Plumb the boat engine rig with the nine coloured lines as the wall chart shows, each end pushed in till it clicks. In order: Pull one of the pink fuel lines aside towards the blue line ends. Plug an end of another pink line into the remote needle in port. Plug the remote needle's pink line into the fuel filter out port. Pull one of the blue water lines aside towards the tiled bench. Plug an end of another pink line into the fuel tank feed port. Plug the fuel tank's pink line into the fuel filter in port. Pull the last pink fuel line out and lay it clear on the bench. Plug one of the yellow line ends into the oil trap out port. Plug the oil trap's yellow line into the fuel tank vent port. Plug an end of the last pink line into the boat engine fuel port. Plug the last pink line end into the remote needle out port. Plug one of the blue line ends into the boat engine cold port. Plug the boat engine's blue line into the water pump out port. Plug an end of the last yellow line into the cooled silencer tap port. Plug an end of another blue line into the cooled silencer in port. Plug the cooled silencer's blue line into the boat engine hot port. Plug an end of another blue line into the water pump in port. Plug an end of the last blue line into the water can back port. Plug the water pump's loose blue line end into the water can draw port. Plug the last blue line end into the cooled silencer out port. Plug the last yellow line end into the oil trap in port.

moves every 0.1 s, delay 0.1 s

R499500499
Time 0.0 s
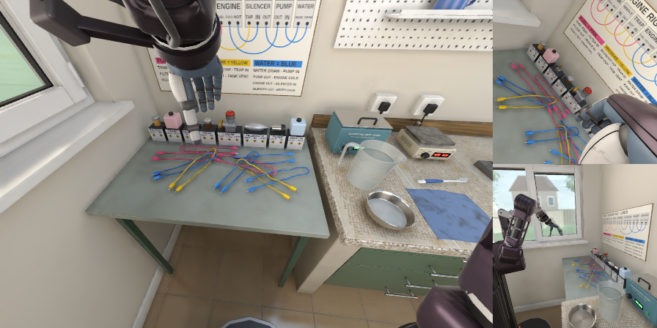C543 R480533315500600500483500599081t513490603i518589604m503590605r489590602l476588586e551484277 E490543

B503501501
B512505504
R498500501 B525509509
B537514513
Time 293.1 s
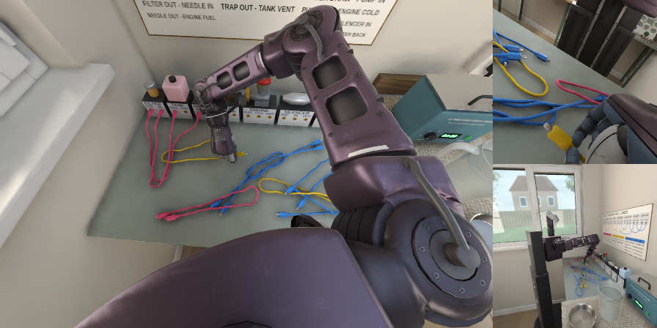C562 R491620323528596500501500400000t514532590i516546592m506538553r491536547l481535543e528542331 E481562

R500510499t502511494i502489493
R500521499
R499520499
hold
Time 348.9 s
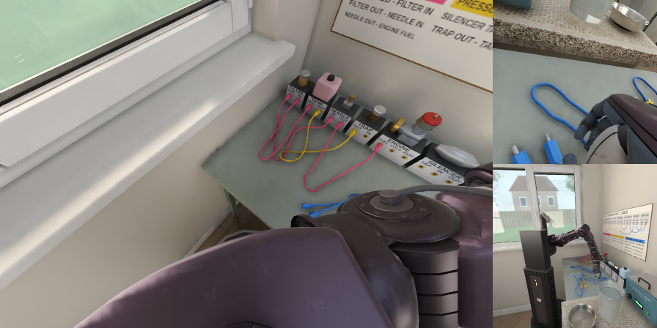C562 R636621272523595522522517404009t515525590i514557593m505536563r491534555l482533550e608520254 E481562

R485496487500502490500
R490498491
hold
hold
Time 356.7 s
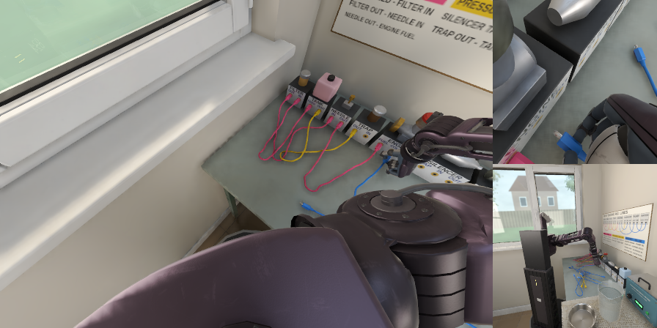C562 R609622322473582550568553450002t515528591i515549591m505538552r491536546l481536542e610527264 E481562

R505499507
R504499504
R504499504499502500500
R504499505t502512494i503488492m500500501
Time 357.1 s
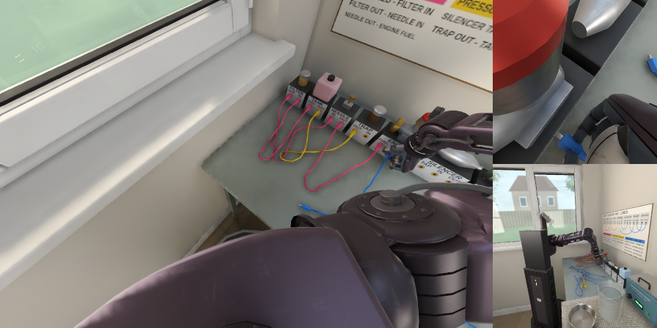C562 R611622325473582550568553450003t514528591i515549591m505538552r491536546l481536542e610528265 E481562

R504499506499503501500t503515493i503486491
R504498507t504517491i504484489
R505498508500502501500t505519489i504483487
R505499508500501499500t506520488i505481485
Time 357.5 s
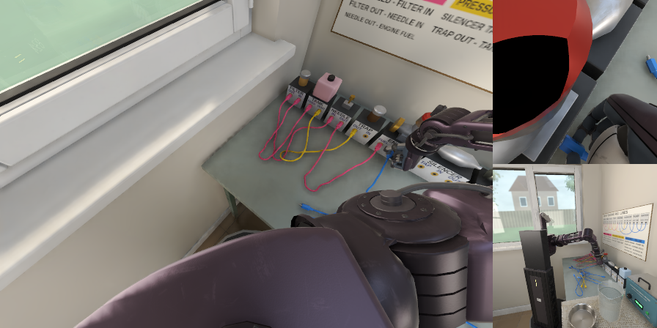C562 R613621326474583550566553447002t512529590i515549591m505538553r491536546l481536542e610529267 E481562

R503500506504504496500t506521488i505480484
R501500503509507492500
R500500502512509491500
R500500502512509491500
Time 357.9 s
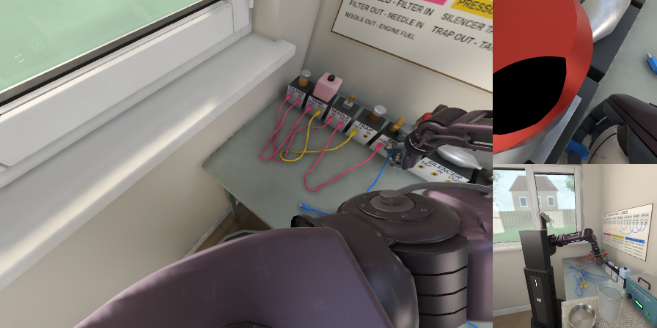C562 R614621327480581555566553446002t512530590i515549591m505538553r491536546l481536542e610529267 E481562

R500499503508506494500
R501499503
hold
hold
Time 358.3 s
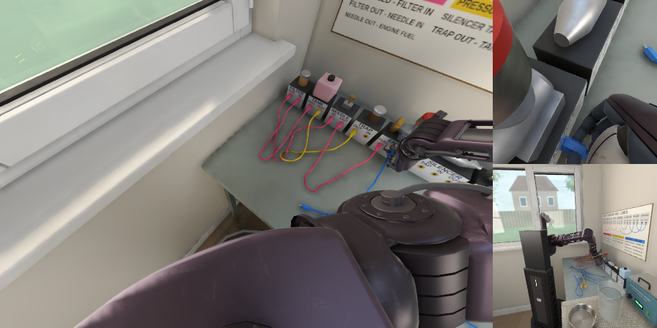C562 R614621327492576565566553447002t512529590i515549591m505538553r491536546l481536542e611529266 E481562

R500499502t503511495i502488493
R499500501500500500500t499500500i500499500
Rt500498500i499502500
R499498500t500496500i497504499
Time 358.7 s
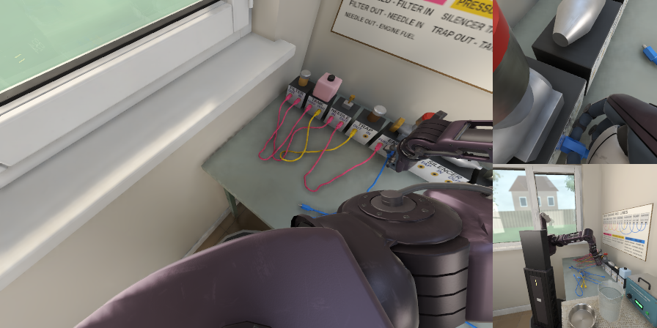C562 R613621327492576565566553446003t512528590i517550592m505538553r491536546l481536542e610529266 E481562

R498492495t500496500i499504499
R498485487i499502500
R504481474497504497500t501499500i499502500m500499504r500499503l500499501
R511481463493508494500m500498506l501498504
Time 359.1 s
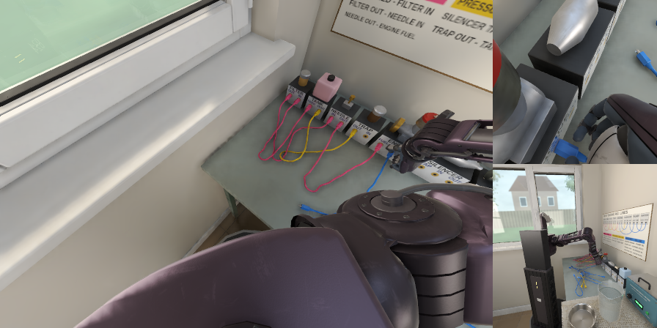C562 R614617322493576564565552445009t512524590i515554591m505538554r491536547l481535542e609525261 E481562

R518486455489512492500t502499500i500501500m500499506r500498506l501498505
R522492451487515492500m500500505r500499503l500500504e495485488
R522499454487515493500m500500504l500500502
R520504458488514494500r500500502l500500501
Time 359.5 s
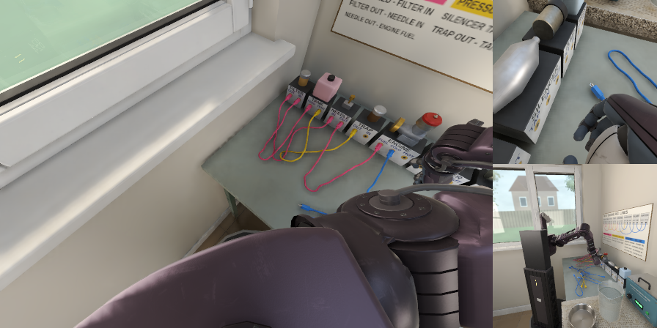C562 R622613305510584553559537429010t514524590i515555591m505537560r491534552l482534547e608519257 E481562

R518507463488513495500l500500501
R516509467489512495500l500500501
R515511469489511496500r500500502l500500501
R514511471490510497500
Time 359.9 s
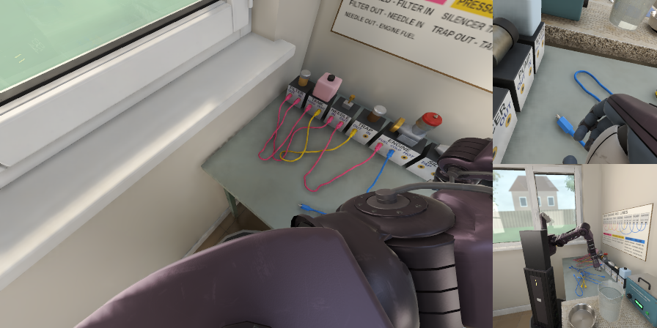C562 R631617288525590534546520414010t514523590i515555591m505536562r491534554l481534549e607518258 E481562

R509507481494506498500
Rl501500501
hold
hold
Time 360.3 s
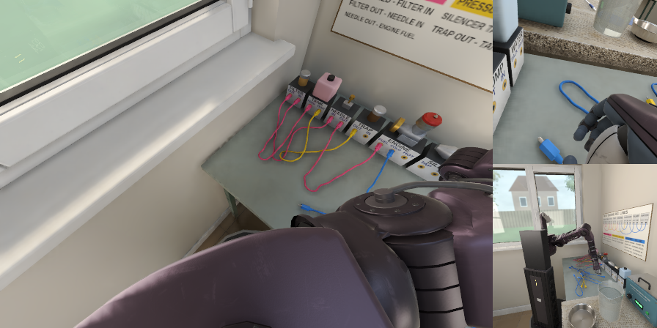C562 R633619283529592528542514410010t514523590i515555591m505536562r491534555l482534550e608519260 E481562

R505509503495504497500l500499501
R511518506491508494500t500504499i500496499m500500499r500500499l500499500
R511523507490508494500t501500500i500499500m500500501r501500500
R507520505493505495500i500501501m500500501
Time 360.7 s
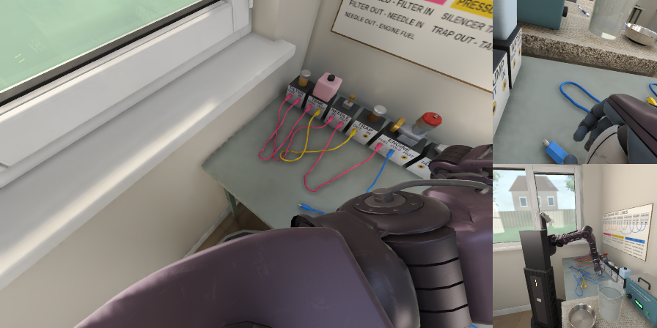C562 R637625285535592517535504407007t514525589i515553591m505536562r492534555l482533550e609527267 E481562

R502516501t500499501
R500512500499501498500
R499508500r499500500
hold
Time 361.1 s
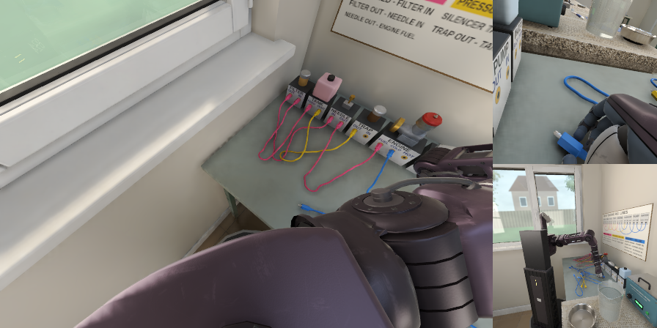C562 R638630285539591513533500406009t515524590i515555591m505536563r492534555l482533550e610532271 E481562

hold
Rt500504501i500496501
hold
Ri500495501
Rt499498500i500499500
